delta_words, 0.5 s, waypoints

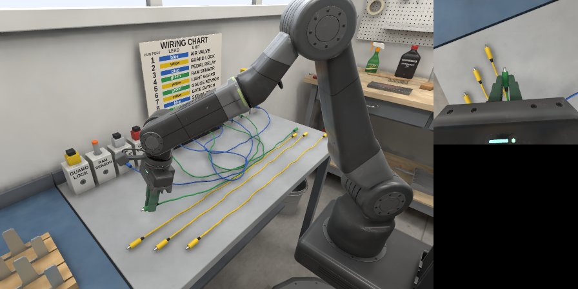R -170 481 492, -22 97 -14, -53 0 85, 11. Base. Camera 556, 1 51 86, 100 -1 0

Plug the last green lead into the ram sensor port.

R left 45 up 41 away 42 cw 29 close 11 B500500500
